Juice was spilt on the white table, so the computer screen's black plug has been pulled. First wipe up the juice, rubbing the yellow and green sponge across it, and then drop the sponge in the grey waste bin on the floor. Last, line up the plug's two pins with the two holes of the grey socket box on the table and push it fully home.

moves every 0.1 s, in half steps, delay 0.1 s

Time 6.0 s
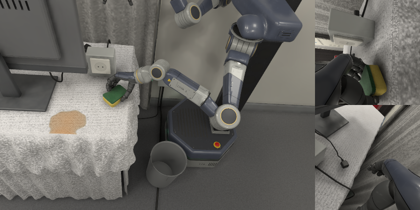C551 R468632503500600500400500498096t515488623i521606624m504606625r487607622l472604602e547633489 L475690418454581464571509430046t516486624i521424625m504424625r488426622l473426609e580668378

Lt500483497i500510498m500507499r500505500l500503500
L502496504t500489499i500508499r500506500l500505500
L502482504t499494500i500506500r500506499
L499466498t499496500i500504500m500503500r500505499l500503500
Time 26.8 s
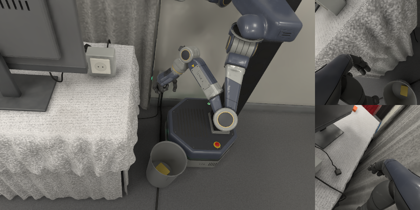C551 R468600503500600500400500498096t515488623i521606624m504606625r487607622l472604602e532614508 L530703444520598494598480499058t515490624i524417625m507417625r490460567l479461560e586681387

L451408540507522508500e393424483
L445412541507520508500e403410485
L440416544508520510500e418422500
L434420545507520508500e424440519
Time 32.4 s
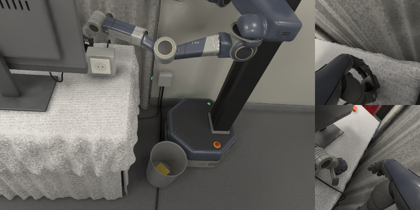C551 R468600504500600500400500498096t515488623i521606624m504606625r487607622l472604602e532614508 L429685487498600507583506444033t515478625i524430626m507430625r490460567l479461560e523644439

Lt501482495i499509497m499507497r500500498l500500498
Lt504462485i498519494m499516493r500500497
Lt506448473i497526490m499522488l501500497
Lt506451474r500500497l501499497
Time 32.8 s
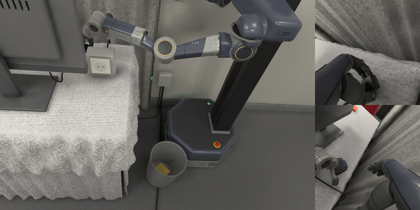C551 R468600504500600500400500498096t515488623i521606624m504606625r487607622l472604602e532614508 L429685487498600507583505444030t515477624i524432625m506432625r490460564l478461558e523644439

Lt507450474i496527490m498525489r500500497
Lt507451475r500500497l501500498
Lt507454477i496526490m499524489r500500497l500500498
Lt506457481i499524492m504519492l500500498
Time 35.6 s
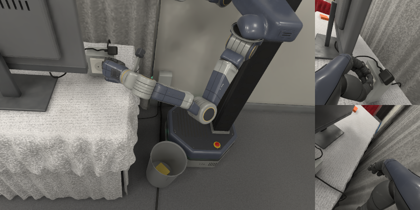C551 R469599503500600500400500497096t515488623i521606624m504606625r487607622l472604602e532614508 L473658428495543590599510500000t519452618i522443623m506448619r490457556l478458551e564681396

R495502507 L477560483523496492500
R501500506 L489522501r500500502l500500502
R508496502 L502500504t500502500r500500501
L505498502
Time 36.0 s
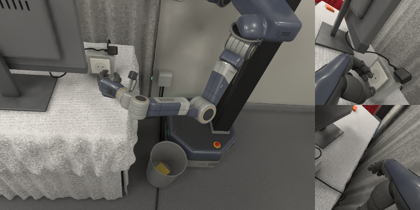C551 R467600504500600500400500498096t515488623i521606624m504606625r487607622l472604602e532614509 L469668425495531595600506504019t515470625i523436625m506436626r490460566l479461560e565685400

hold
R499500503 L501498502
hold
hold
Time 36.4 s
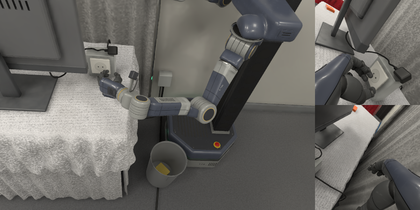C551 R468600504500600500400500498096t515488623i521606624m504606625r487607622l472604602e532614508 L469668424495531595600506504020t515470624i523436625m506436626r490460566l479461560e565686400

hold
L506492506498504508500t500508500i500492500m500492500
L508484511495508516500t500517500i500484500m500484500
L511478517495512523500t500517500i500483500m500483500
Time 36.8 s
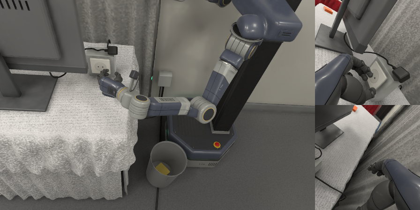C551 R468600504500600500400500498096t515488623i521606624m504606625r487607622l472604602e532614508 L469667425495532595600510502028t515474624i523432626m506432626r490460566l479461560e565686400

L512474518493516529500
L514474517493516529500
L514476517493516529500
L511476517492516532500
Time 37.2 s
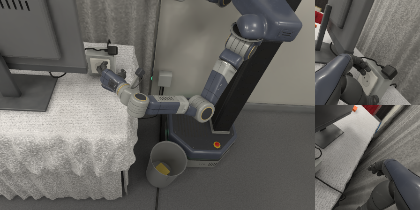C551 R468600504500600500400500498096t515488623i521606624m504606625r487607622l472604602e532614508 L472662429499537593594532488056t515489624i523417626m506417626r490460566l479461560e563685402

L509476516492516532500
L509478516493516529500
L507480517493516529500
L506480515493518529500
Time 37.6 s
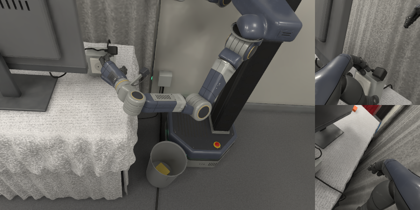C551 R468600504500600500400500498096t515488623i521606624m504606625r487607622l472604602e532614508 L474658431501542591584549476056t515489624i523417626m506417626r490460566l479461560e560683402

L504480516494518531500
L502482512494516531500
L501484513493516529500
L501484513493518529500
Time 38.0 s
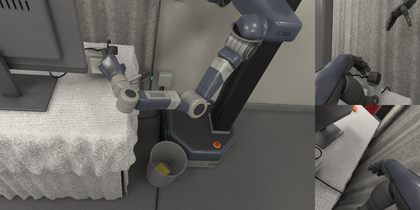C551 R468600504500600500400500498096t515488623i521606624m504606625r487607622l472604602e532614508 L474654434502547588566565464056t515489624i523417626m506417626r490460566l479461560e555680403

L499484514493518529500
L495484512496518530500e469464497
L495486512495518528500
L495488512495518528500
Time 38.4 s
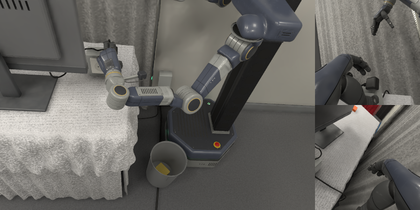C551 R468600504500600500400500498096t515488623i521606624m504606625r487607622l472604602e532614508 L473652436503551586545576453056t515489624i523417626m506417626r490460566l479461560e548674403

L492488511495520528500
L490488510493520529500
L490488510495518528500
L491490509496516523500
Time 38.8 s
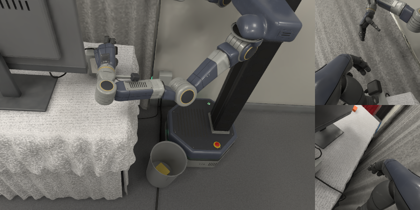C551 R468600504500600500400500498096t515488623i521606624m504606625r487607622l472604602e532614508 L470650438504556583520581445057t515489624i523417626m506417626r490460566l479461560e541664404

L493492508496512518500
L498496505497506511500
L502498504
hold
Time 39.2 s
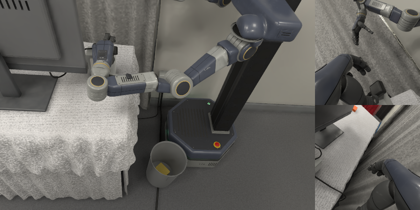C551 R468600504500600500400500498096t515488623i521606624m504606625r487607622l472604602e532614508 L469649439504558582506581442057t515489624i523417626m506417626r490460566l479461560e535655406

L504498503500500500500
L503500505
L498512517
L496524530
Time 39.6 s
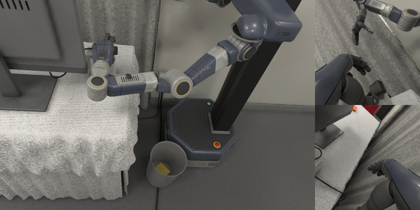C551 R468600504500600500400500498096t515488623i521606624m504606625r487607622l472604602e532614508 L469649439504557582506582442057t515489624i523417626m506417626r490460566l479461560e535655406

L498526533
L500520530
L503516526
L504514523
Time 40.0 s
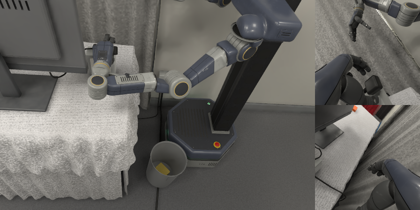C551 R468600504500600500400500498096t515488623i521606624m504606625r487607622l472604602e532614508 L467655446504558582506581442057t515489624i523417626m506417626r490460566l479461560e535659409

L506508515
hold
hold
hold
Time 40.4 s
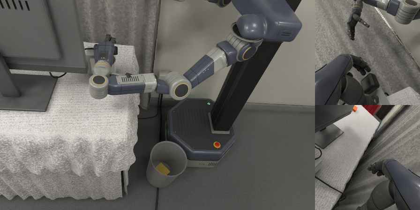C551 R468600504500600500400500498096t515488623i521606624m504606625r487607622l472604602e532614508 L468656448504557582507581442057t515489624i523417626m506417626r490460566l479461560e536662410

hold
L502498504
L500498504
hold
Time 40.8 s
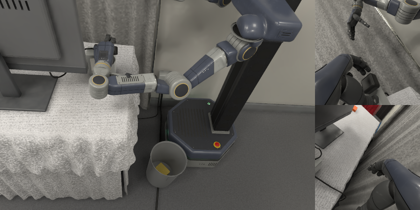C551 R468600504500600500400500498096t515488623i521606624m504606625r487607622l472604602e532614508 L468656448504557582507581442057t515489624i523417626m506417626r490460566l479461560e536662410

hold
hold
Lt500490500i500508500m500509500
Lt500487500i500512500m500513500
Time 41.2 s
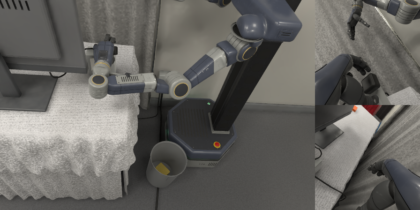C551 R468600504500600500400500498096t515488623i521606624m504606625r487607622l472604602e532614508 L467656448504557582506581442053t515487624i523419626m506419626r490460566l479461560e536662410

Lt500487500i500512500m500513500
Lt500489500i500512500m500508500
Lt500502500i500506500m500501500
Lt501491498i500505499m500506498r500500499
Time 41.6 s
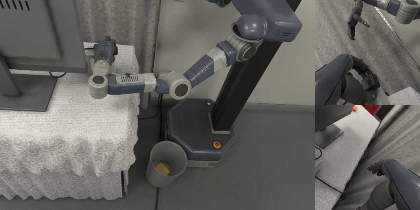C551 R468600504500600500400500498096t515488623i521606624m504606625r487607622l472604602e532614508 L468656448504557582506581442033t514478625i524430626m506430626r490460566l479461560e536662410

Lt503470489i498513495m500515493r500500497l500500498
Lt506453478i497522491m499523489l501500497
Lt507450474i497524490m499524488r500500497
Lt507450473i497526490m499526488r500500497l501499497
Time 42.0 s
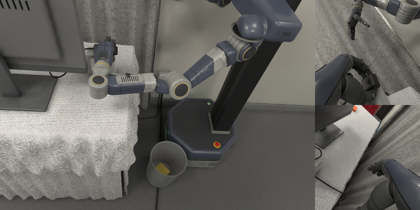C551 R468600503500600500400500498096t515488623i521606624m504606625r487607622l472604602e532614508 L467656448504558582507581442029t515476624i523432625m506432625r490460564l479461557e536662410

Lr500500497
Lt506453476i496524491m495525489r500500497l500500498
Lt506457481i496520494m492522491r500500497l500500498
Lt506463485i497517495m495519492l500500498
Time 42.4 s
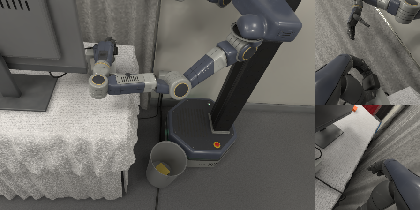C551 R468600504500600500400500498096t515488623i521606624m504606625r487607622l472604602e532614508 L467656448504558582507581442029t514476624i524432625m506432625r490460560l479460555e536662410

Lt506466487i499516495m501517493r500499497l500499498
Lt504469489i498515495m501515494l500499498
L504492500t503471490i498514496m500514495
L505482493t503472491r500499499l500499499
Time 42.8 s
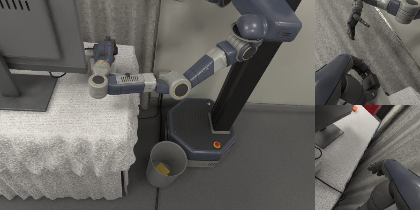C551 R468600504500600500400500498096t515488623i521606624m504606625r487607622l472604602e532614508 L467656448504558582507581442030t516476624i523431625m506432625r490459557l478459552e536661410

L507474484501498497500l500499499
L510472476504494491500t503469489i499515495m500515494r500498499
L511472471507488484500t503466487i499516495m500516494
L510476469509482479500t503461484i498519494m500518492
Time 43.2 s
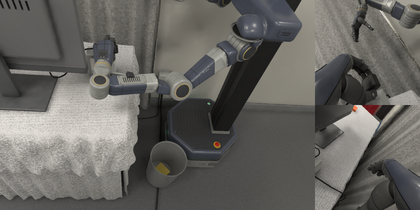C551 R468600504500600500400500498096t515488623i521606624m504606625r487607622l472604602e532614508 L468651444504556583512582444030t516477624i523432625m506432625r490458556l478458551e536661408

L510484469511478474500t504459482i498520493m499520491e533532477
L510492472511478471500
L507496480508484477500
L505498493505494488500t504460483i497520494m499520492
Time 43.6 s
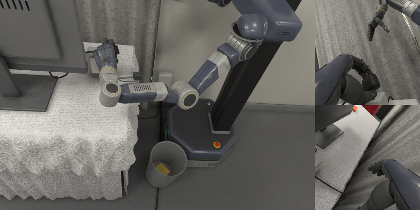C551 R468600504500600500400500498096t515488623i521606624m504606625r487607622l472604602e532614508 L470648437501549587536581454029t515476624i524432625m506432625r490457556l478458551e543668404

L503498501t504461484i497519494m499519492
Lt504463486i498518495m499518493
Lt503465487i498517495
Lt503466487m499517493
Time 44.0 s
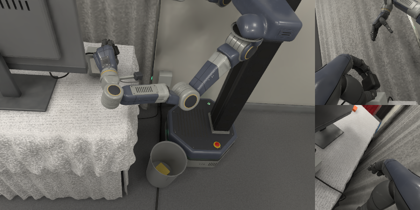C551 R468600504500600500400500498096t515488623i521606624m504606625r487607622l472604602e532614508 L470648436502547588539581456030t515476624i524432625m506432625r490457556l478458551e545670404

L503502494502494495500t503468489i498515496m499516494
L507508483505486484500t503469489
L509514475509482475500
L509520475510480469500m500515494
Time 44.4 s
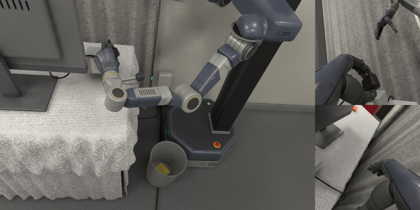C551 R468600504500600500400500498096t515488623i521606624m504606625r487607622l472604602e532614508 L470650434500545589549578461030t515476624i523431625m506432626r490457556l478458551e547672403

L508528477510482469500
L508532482511484471500
L507538483510484469500t503468489m499516494
L504542486512486468500
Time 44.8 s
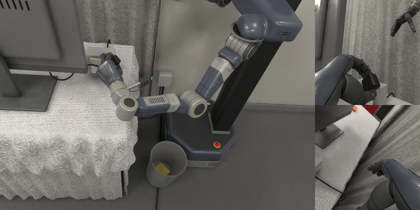C551 R468600504500600500400500498096t515488623i521606624m504606625r487607622l472604602e532614508 L472656429498537593570567475030t515476624i524431625m507431626r490457556l478458551e555680403

L500544488512486468500
L496546493510486469500e526522502
L494546497510488467500
L488544502510488467500
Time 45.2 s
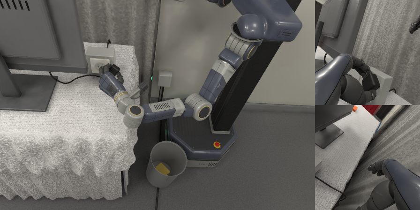C551 R468600504500600500400500498096t515488623i521606624m504606625r487607622l472604602e532614508 L471666426496530595586549489030t514476624i524432625m507431626r490457556l478458551e561686404

L479540507510488467500t504467488i498516495m498517493
L473536513510488467500
L467528516508488468500t505466487i498517495m499518493
L467516516504490475500t505465487
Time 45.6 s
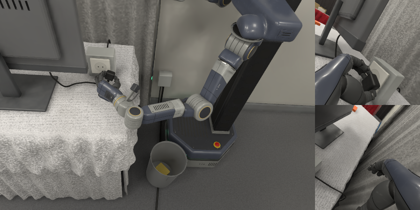C551 R468600504500600500400500498096t515488623i521606624m504606625r487607622l472604602e532614509 L465675428494523597597526500030t514476624i524432625m506431626r490457556l478458551e563688406

L468508517503494480500t505464486m499519492
L470506516502494483500
L468504517502494483500
L467504516502494483500t503464486m500517493
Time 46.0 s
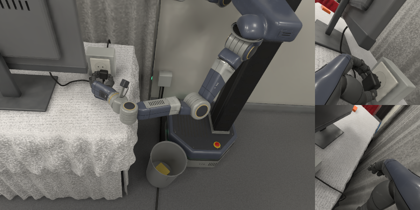C551 R468600504500600500400500498096t515488623i521606624m504606625r487607622l472604602e532614508 L458677431493521597599511505030t517477624i524431625m506433625r490457556l478458551e560687406

L474504512499496487500
L488502507499498494500t499464486i498518494m500515494
hold
Lt497464486
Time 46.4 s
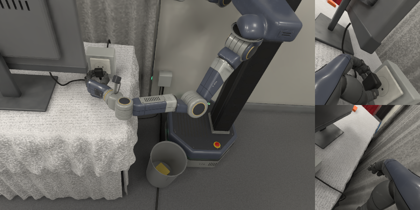C551 R468600504500600500400500498096t515488623i521606624m504606625r487607622l472604602e532614509 L454677432493521597600502507029t520477624i523431625m507434625r490457556l478458551e557684406

hold
L502502504501498506500
L503504505505498513500
L502506508506500519500t496464486
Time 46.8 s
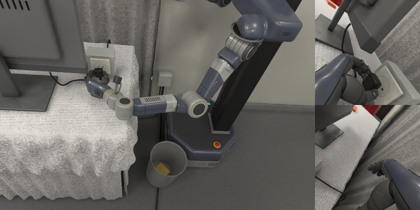C551 R468600504500600500400500498096t515488623i521606624m504606625r487607622l472604602e532614509 L454677433491520598600505508030t519477624i523431625m506433625r490457556l478458551e557685406

L502506508506500519500
L503506505504500516500
hold
Lt495463485
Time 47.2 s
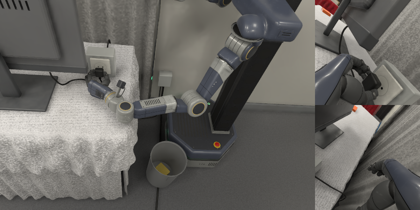C551 R468600504500600500400500498096t515488623i521606624m504606625r487607622l472604602e532614509 L454678434490515598598516508030t519477624i523431625m506433625r490457556l478458551e558687410

L501500502
hold
L500500504501500502500
L500500509
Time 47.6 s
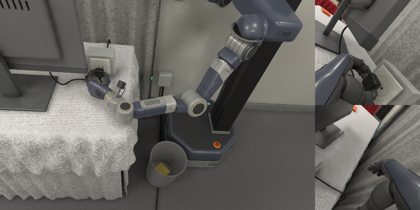C551 R468600504500600500400500498096t515488623i521606624m504606625r487607622l472604602e532614509 L454678434490515598598516508030t517477624i523432625m506433625r490457556l478458551e557687410

L500498512500502500500t495464486i499517495
L501498511
L502498512501500502500
L502500517
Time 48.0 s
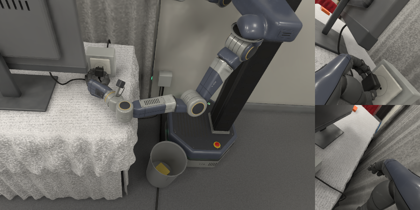C551 R468600503500600500400500498096t515488623i521606624m504606625r487607622l472604602e532614508 L454678435490514598599515508030t514477624i524432625m506432625r490457556l478458551e557687410

L502500520
hold
L502500517
L501500518t501465487i498516495
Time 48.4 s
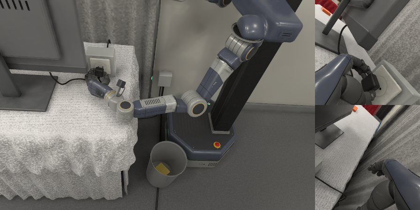C551 R468600503500600500400500498096t515488623i521606624m504606625r487607622l472604602e532614508 L454678435489514598599515508030t512477624i524432625m507432625r490457556l478458551e558688410

hold
hold
R501500502 L502502517t502464487
hold
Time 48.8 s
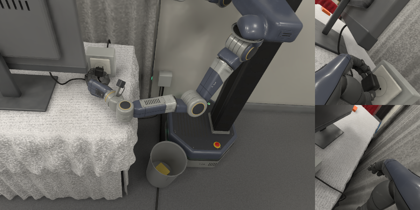C551 R468600503500600500400500498096t515488623i521606624m504606625r487607622l472604602e532614509 L453678435490514598599515508030t512477624i524432625m507432625r490457556l478458551e557687410

Lt503463486m499517493
hold
R503500505
hold
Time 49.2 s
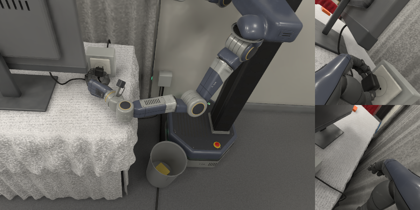C551 R468600503500600500400500498096t515488623i521606624m504606625r487607622l472604602e532614509 L453678435490514598599515508030t513477624i524432625m507432625r490457556l478458551e557687411

Lt503463485i498517494m499518493
hold
hold
Lt504461484i497518494
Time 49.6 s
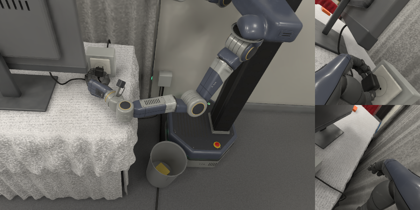C551 R468600503500600500400500498096t515488623i521606624m504606625r487607622l472604602e532614509 L453678435490514598599515508029t513477624i524433625m507432625r490457556l478458551e557688411

L502500517t505459483m499519493
Li497519494m499520492
hold
hold
